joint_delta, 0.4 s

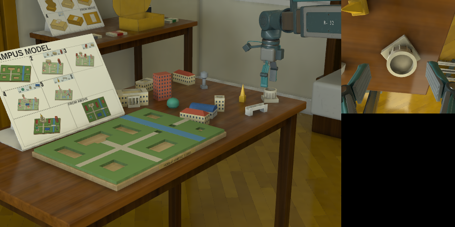R joints 27 82 28 60 0 -82 -36, 535 -245 72, 0 -1 -100, 16 -99 1, 76. Torso joints 690. Base. Camera -451 1509 646, 60 -73 -33, -77 -64 0

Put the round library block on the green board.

R508487500500500513492500
